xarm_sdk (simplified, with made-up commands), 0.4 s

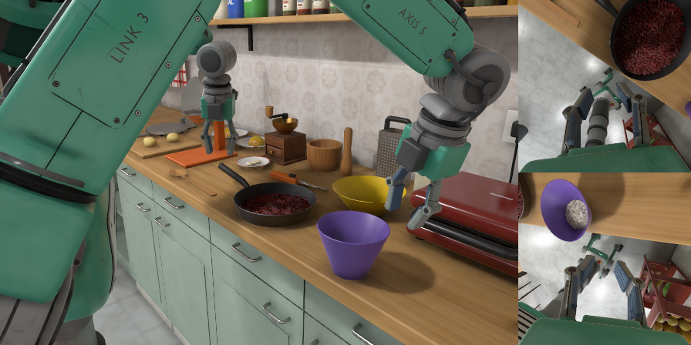R 522 -143 204, -6 27 -96, 18 -94 -28, 34. L 354 334 190, 1 11 -99, 90 -43 -4, 40. Base. Camera 140 -589 469, 30 89 -34, 94 -33 -2
right.set_servo_cartesian([521.9, -142.9, 203.5, -163.9, 0.7, 10.8])
right.set_gripper_position(251)
left.set_servo_cartesian([353.8, 333.9, 189.5, -177.7, -5.7, 64.1])
left.set_gripper_position(292)
base.move(0.0, 0.0, 0.0)

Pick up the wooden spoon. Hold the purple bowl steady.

right.set_servo_cartesian([550.1, -90.2, 183.0, -160.8, 0.4, 12.8])
left.set_servo_cartesian([346.6, 424.3, 168.0, -177.9, -7.4, 77.9])
